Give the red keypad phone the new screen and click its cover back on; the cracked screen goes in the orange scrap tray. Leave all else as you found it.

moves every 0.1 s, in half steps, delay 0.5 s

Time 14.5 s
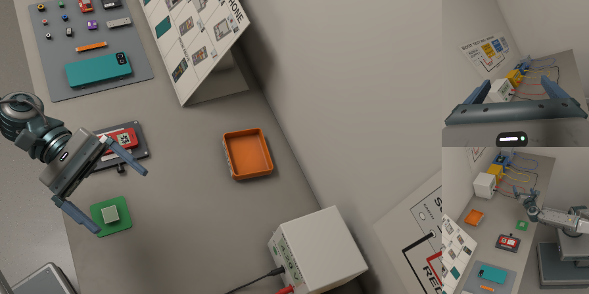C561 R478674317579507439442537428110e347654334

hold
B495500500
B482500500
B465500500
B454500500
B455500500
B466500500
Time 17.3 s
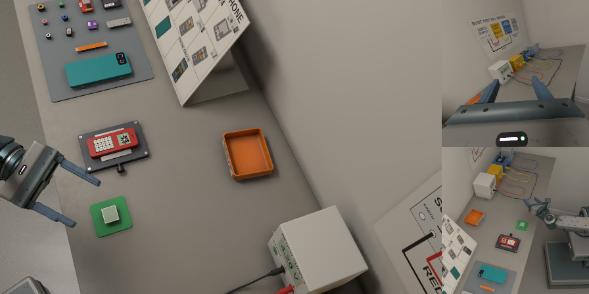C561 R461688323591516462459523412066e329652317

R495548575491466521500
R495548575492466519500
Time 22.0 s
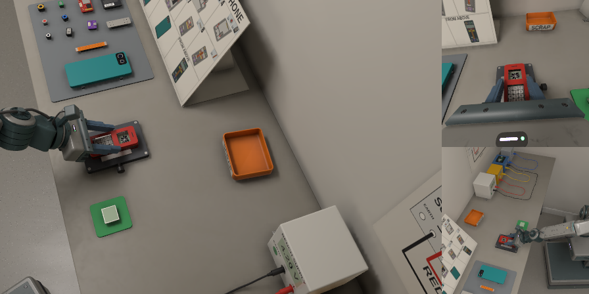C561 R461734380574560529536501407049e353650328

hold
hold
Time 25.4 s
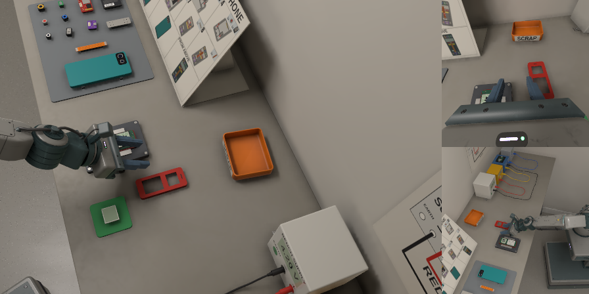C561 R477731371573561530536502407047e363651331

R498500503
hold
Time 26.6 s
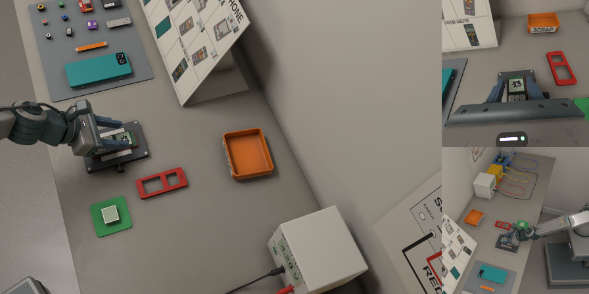C561 R466732382572563530537502407047e363645325

hold
hold
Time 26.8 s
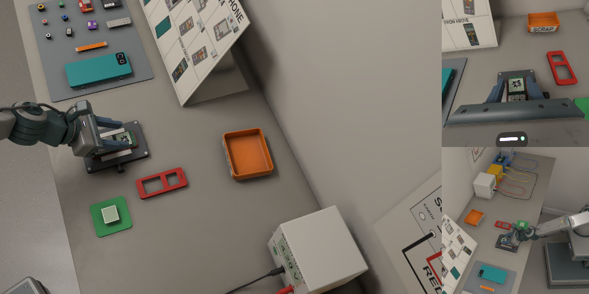C561 R466733382572563530537501407047e363646326

R500500500
R500500500500500500485
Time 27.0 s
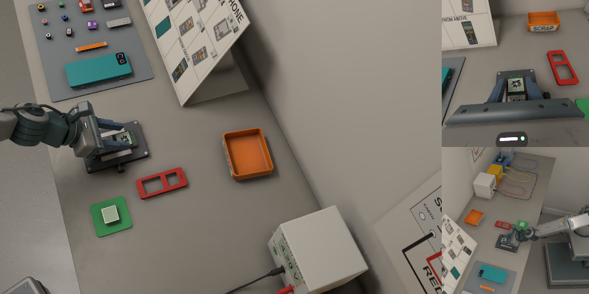C561 R466735382572562529537501407044e362647328

hold
hold
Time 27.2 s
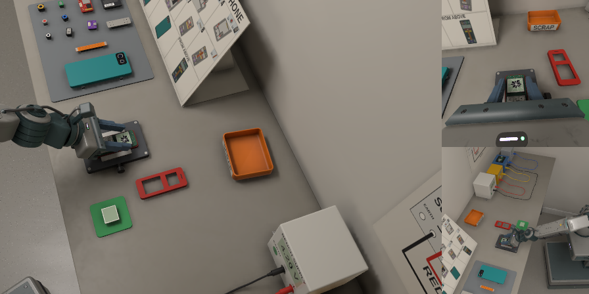C561 R467736383572562529537501407044e362649329

hold
hold
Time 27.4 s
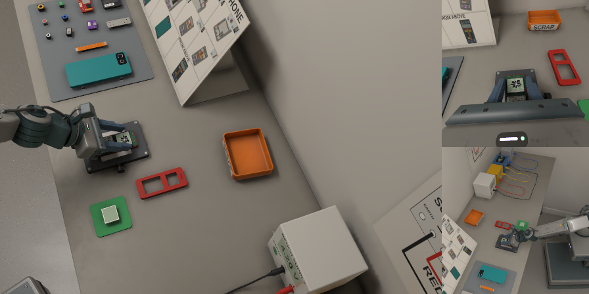C561 R467736383572562529537501407044e362649329

R500500500500500500493
R500500500500500500504
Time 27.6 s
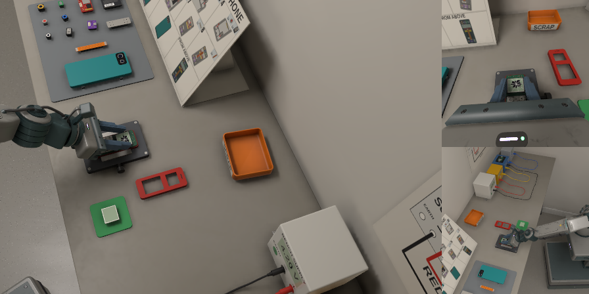C561 R467736383572562529537501407035e362649329

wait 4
R503486500
R508474499
R525468497500498500500
R545472497
R572482495
R593494494500498500500
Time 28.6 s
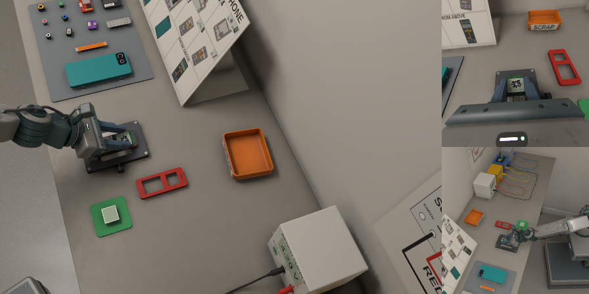C561 R467736383572562529537501407035e362648329

R609504493
R616504494499496502500
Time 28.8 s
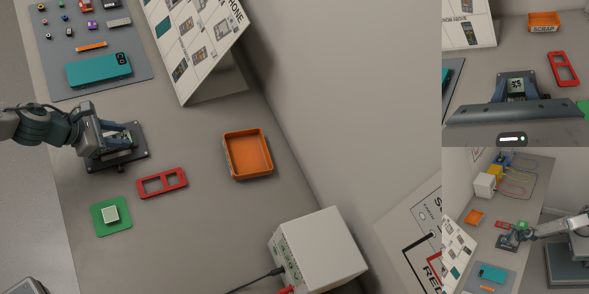C561 R468733383572562529537501407035e366645326

R619502494
R620502492502496501500
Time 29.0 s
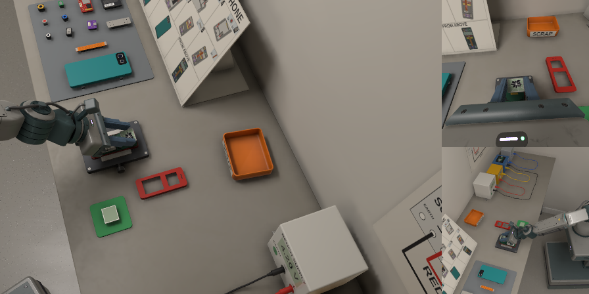C561 R471731382572562530538501407035e369644325

R616506494
R619506494500496500500
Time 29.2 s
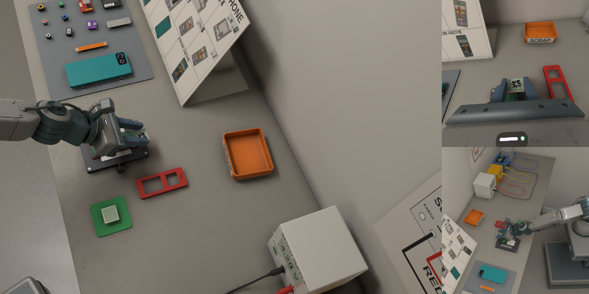C561 R483730381572562530538500408035e382644325

R619504494
R616504494500496500500
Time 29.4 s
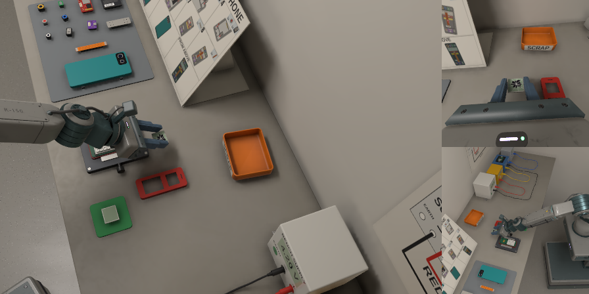C561 R495730381572563530539500408035e395645323

R601502497
R585502495
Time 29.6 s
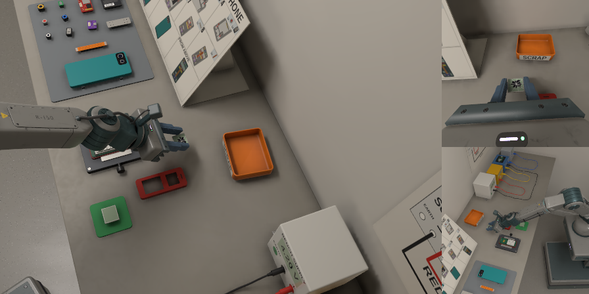C561 R504730380571563531539500408035e401646321

R558502497500498500500
R537502498
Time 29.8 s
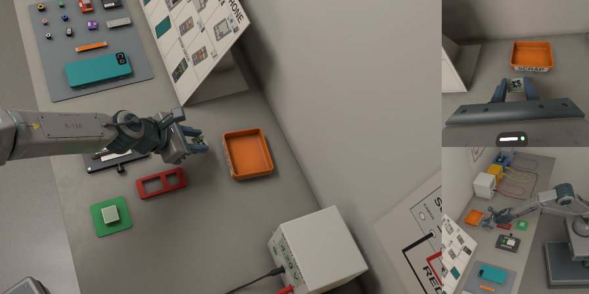C561 R516731379571563531540500408035e413648317

R516500499
R504500501
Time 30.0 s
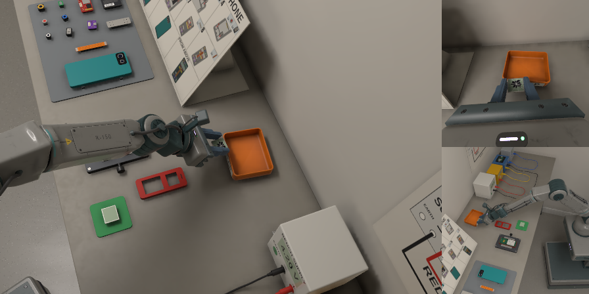C561 R531731378571563532541500409035e430655310

hold
hold
